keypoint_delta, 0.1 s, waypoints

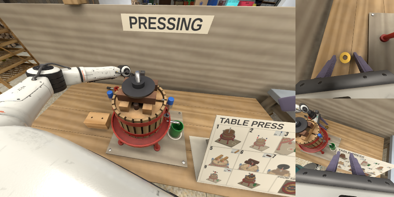R 271 130 110, -1 87 50, 100 0 3, 38. L -3 513 492, 50 86 6, 12 0 -99, 70. Base. Camera 530, 0 73 68, 100 0 0

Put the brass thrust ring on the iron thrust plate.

R500500501500499499500500498 L500499500 B500500500
